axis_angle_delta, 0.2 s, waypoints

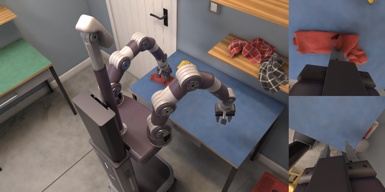R 378 -362 952, 14 1 -99, 63 -78 8, 50. L 515 174 800, 13 -6 -99, 16 -98 8, 4. Base. Camera -384 -659 2066, 41 51 -76, 70 -71 -9

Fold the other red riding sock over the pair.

right position: 0.0 0.0 0.0
left position: -0.3 -1.0 1.6; rotation: 0.17 0.07 -0.98 5.6; gripper: 0.0
base: 0.0 0.0 0.0
